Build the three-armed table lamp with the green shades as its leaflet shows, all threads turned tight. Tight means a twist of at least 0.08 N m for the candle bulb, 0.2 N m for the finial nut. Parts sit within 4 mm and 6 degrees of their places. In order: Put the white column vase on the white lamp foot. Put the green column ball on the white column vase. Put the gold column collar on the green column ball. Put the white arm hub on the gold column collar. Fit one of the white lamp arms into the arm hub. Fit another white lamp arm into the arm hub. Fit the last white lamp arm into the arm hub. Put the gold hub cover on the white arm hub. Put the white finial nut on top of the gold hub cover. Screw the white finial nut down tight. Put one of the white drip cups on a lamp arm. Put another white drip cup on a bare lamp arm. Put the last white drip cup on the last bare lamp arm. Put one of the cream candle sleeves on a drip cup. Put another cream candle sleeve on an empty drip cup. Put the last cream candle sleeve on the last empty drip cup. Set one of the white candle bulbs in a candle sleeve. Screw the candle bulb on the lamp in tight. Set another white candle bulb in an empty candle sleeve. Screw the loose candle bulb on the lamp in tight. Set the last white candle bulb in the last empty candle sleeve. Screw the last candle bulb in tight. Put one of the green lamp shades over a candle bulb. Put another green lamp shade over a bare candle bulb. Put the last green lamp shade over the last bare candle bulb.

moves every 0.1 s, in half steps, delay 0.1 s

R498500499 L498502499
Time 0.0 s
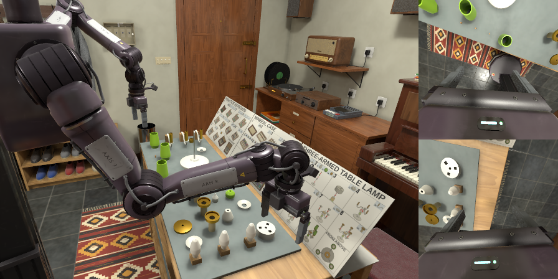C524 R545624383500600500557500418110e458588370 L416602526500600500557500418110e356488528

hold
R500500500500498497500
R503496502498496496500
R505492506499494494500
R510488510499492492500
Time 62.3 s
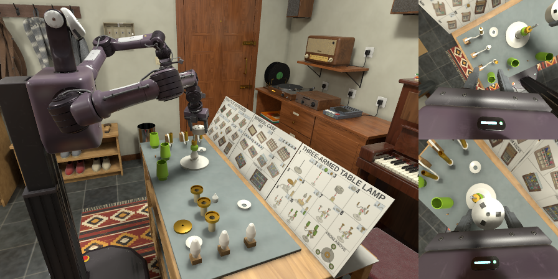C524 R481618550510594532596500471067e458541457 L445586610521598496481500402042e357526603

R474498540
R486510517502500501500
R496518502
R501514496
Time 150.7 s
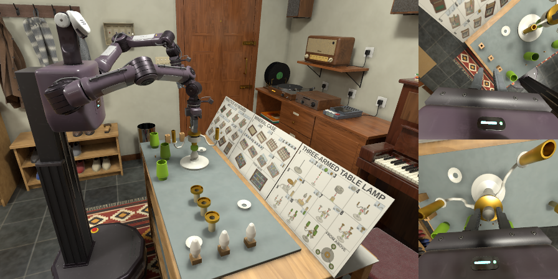C524 R477624557499600500550500414036e430539500 L453586638519598491461499408022e365523648

R497500498501398498500
R496500495500398500500
R498500496500398500500e496498512
R498502496500398500500e499506507
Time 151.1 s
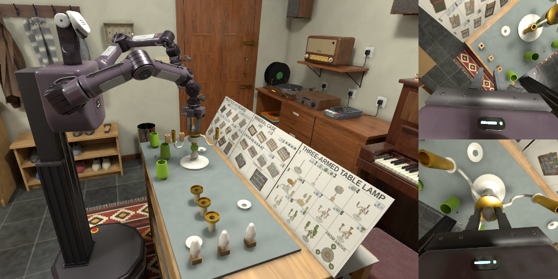C524 R477624557500600500597500475036e428534501 L453586638519598491461499408022e366523648

R498502496500398500500e499506507
R496502495500396500500e498502509
R495500496500396500500e498502509
R495500496500398500500e498502509
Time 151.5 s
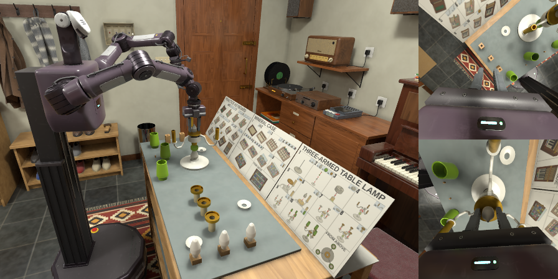C524 R477624557500600499586500551036e428534501 L454586638519598491461499408022e366523648

R497502498502398501500e498504509
R498502496502396501500e498504509
R498502496500396500500e497502508
R497500498501398498500e499502504
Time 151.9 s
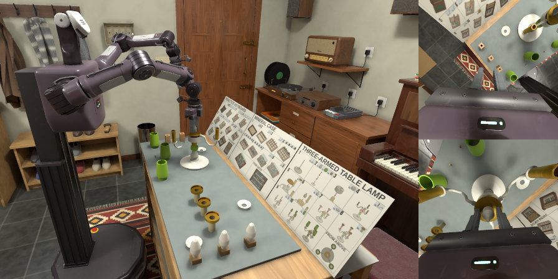C524 R477624557499600500524501597036e428534501 L453586638519598491461499408022e366523648

R497500498500398500500e498504506
R496502495500396500500e498502509
R497502498500396500500e497500508
R497502498500398500500e497502508
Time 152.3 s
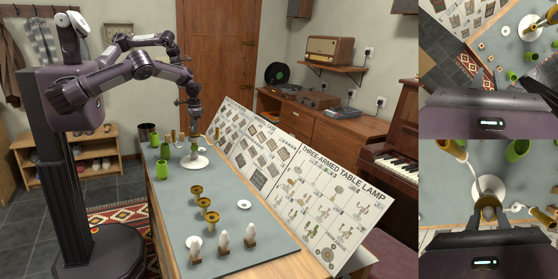C524 R477624557500600499448500585036e428534501 L453586638519598491461499408022e365523648

R497500498502398501500e498504506
R498500496502396501500e498502506
R498500496500404500500e498502506
R497502498500440500500
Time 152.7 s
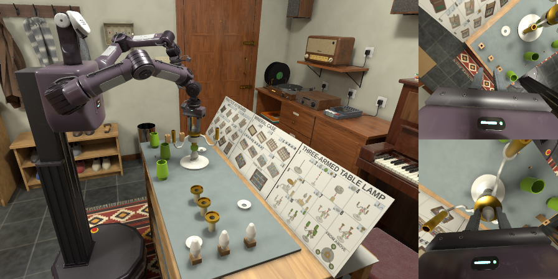C524 R477624557500600499403500525036e428534501 L453586638519598491461499408022e366523648

R497502498
hold
R498500496500500500464
hold
hold
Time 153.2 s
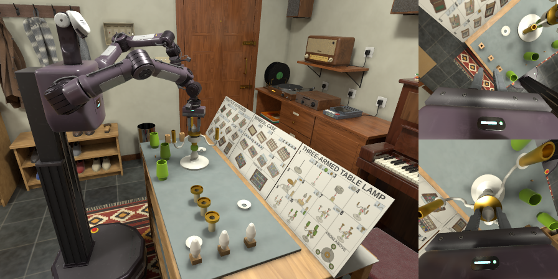C524 R477624557499600500401499516036e427534501 L453586638519598491461499408022e366523648

hold
hold
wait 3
R497502498
R497504498501508498500
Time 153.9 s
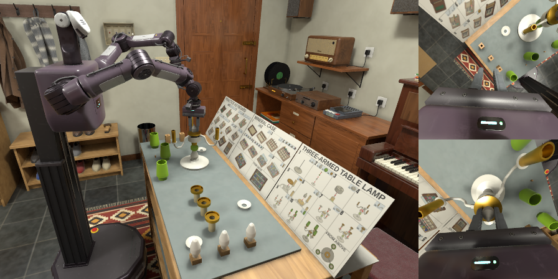C524 R477624557499600499401499516026e427534501 L453586638519598491461499408022e366523648

R497504498501544498500
R497504498500584500500
R497504498500600500500
R497504498500604500500
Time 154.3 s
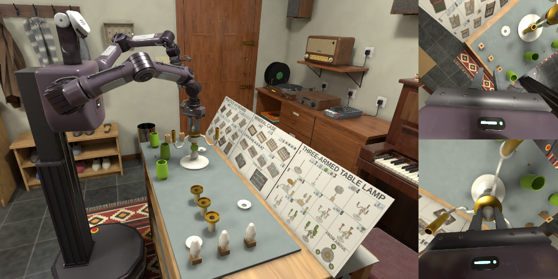C524 R477624557500600500423500564026e429537500 L453586638519598491461499408022e366523648

R497504498500604500500e504518505
R497504498500604500500e498506509
R497504498500604500500e497500508
R497504498500604500500
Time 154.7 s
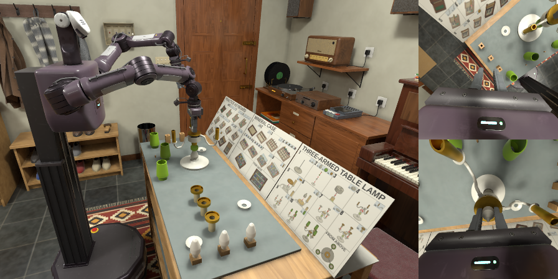C524 R477624557500600500491500600026e430539500 L453586638519598491461499408022e366523648

R497504498500602500500e499506507
R497504498500602500500e496498512
R497504498500604500500e496498512
R497502498500604500500
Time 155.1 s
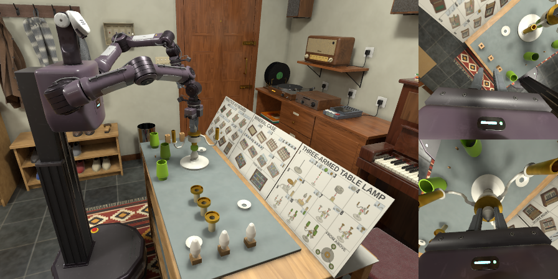C524 R477624557500600500565500576026e430539500 L453586638519598491461499408022e366523648

R497502498500602500500e499504512
R497502498500602500500e497502513
R497502498500602500500e497502513
R497502498500604500500e497502513
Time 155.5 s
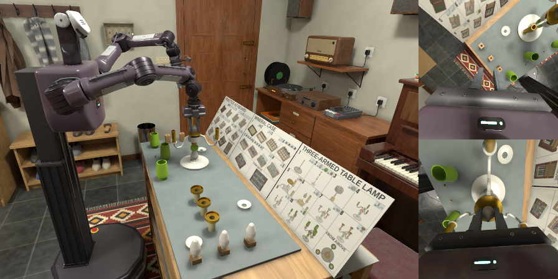C524 R477624557500600500600500508026e430540500 L453586638519598491461499408022e366523648

R497502498500604500500e497502510
R497502498500604500500e497502510
R497502498500604500500e496500512
R497502498500602500500e496500512
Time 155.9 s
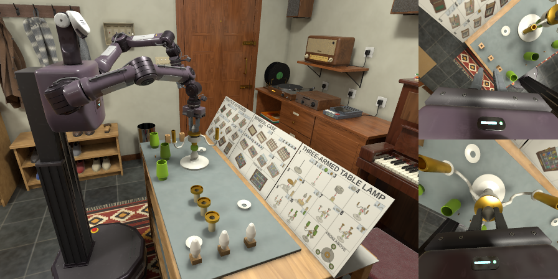C524 R477624557500600500575500434026e430539500 L453586638519598491461499408022e366523648

R497502498500602500500
R497502498500596500510e502514507
R497502498500560500500
hold
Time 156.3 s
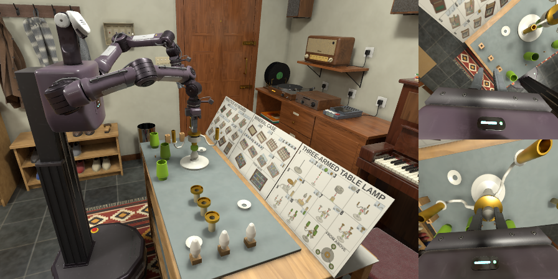C524 R477624557500600500521500402026e431541500 L453586638519598491461500408022e366523648

hold
hold
hold
R496502495500492500500
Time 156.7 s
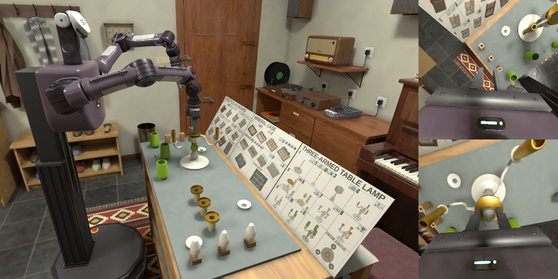C524 R477624558500600500520500402036e431541500 L453586638519598491461499408022e365523648

R496500495500456500500
R498500496500418500500
R497500498500400500500
R497502498500396500500e486476512
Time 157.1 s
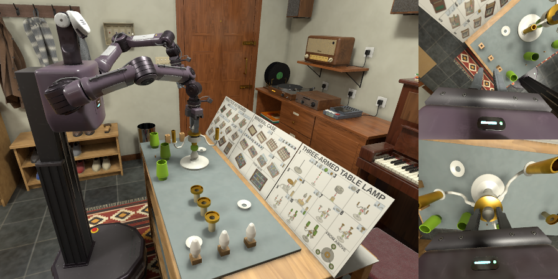C524 R477624557500600499566500425036e429538501 L453586638519598491461499408022e365523648

R495502496500396500500
R496500495502398501500e493488509
R498500496502398501500e497498508
R498502496500398500500e498504506
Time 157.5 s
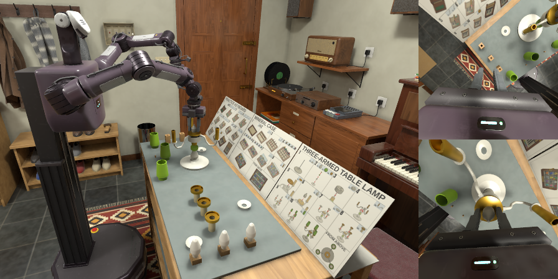C524 R477624557499600500600501495036e428535501 L453586638519598491461499408022e366523648

R495502496500398500500e498504509
R497502498500398500500e498504506
R497500498501396498500e498500506
R495500496500396500500e498502506
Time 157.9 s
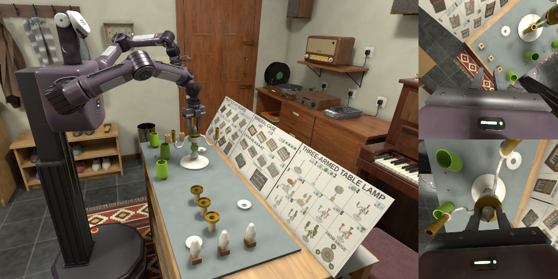C524 R477624557500600500574500567036e428534501 L453586638519598491461499408022e366523648

R496502495500398500500
R497502498502398501500e498502509
R497500498502396501500e501508506
R498502496500398500500e499506507
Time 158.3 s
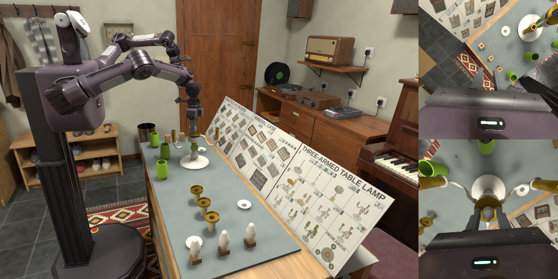C524 R477624557499600500504500600036e428534501 L453586638519598491461499408022e366523648

R498502496500398500500e498504509
R497500498500396500500e497502508
R497502498500398500500e496502505
R497502498502398501500e498504506
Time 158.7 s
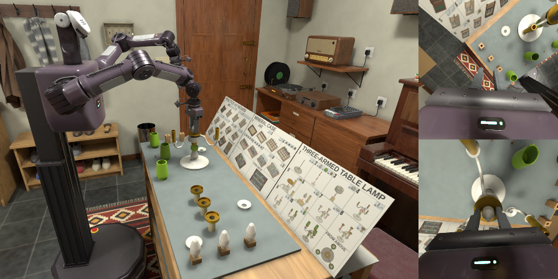C524 R477624557500600499432500573036e428534501 L453586638519598491461499408022e365523648

R498500496502396501500e498502506
R498500496500404500500e498504509
R497502498500442500500
R497502498500480500500
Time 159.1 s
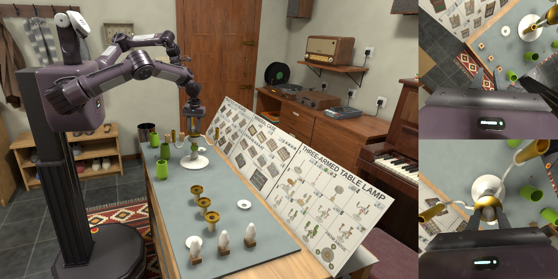C524 R477624557500600499402500518036e428534501 L453586638519598491461499408022e366523648

hold
R497500498500500500464
hold
hold
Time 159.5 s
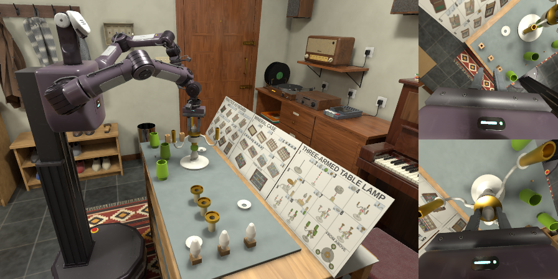C524 R477624557499600499401500516036e427534502 L453586638519598491461499408022e366523648

R496502495
hold
hold
hold
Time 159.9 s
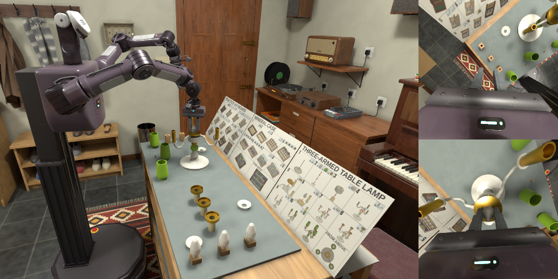C524 R477624557500600499401500516025e427534501 L453586638519598491461499408022e366523648

hold
hold
hold
R496502495
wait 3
R498504493500508500500
R496504495500544500500
R496504495501584498500
R496504495501600498500
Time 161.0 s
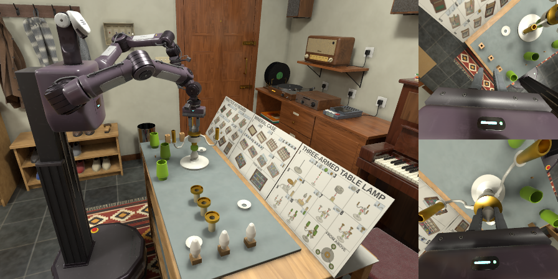C524 R477624557500600499408500538025e429536500 L453586638519598491461499408022e365523648

R496504495500604500500
R496504495500604500500e504518505
R496504495500604500500e499506507
R496504495500604500500e498502509
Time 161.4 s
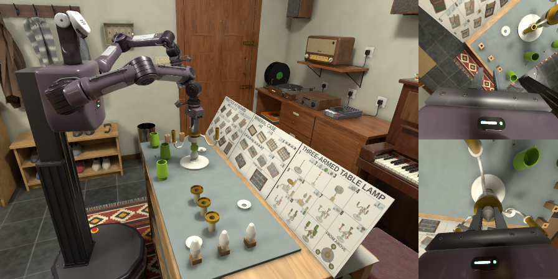C524 R477624557500600500461500592025e430539499 L453586638519598491461499408022e365523648

R496504495500606500500e498504509
R496504495500606500500e498506509
R496502495500604500500e498504509
R496502495500604500500e498502509
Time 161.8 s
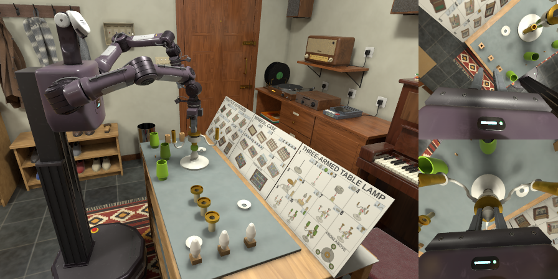C524 R477624557500600500539500592025e430539499 L453586638519598491461499408022e366523648

R496502495500604500500e497500510
R496502495500604500500e497502513
R496502495500604500500e498504509
R496502495500604500500e498504509
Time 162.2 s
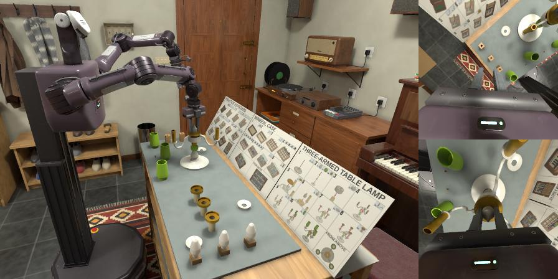C524 R477624557500600500593500537025e430539499 L453586638519598491461499408022e365523648

R498502493500604500500e497500510
R498502493499602502500e496502512
R498502493499602502500e497506513
R498502493500604500500e499504512
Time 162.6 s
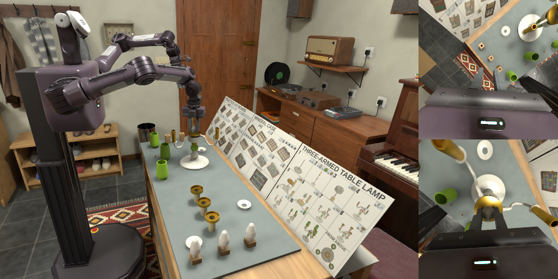C524 R477624557500600500592500460025e430539499 L453586638519598491461499408022e365523648

R498502493500604500500e499504512
R498502493500604500500e500508510
R498502493500596500511
R498502493499560502500
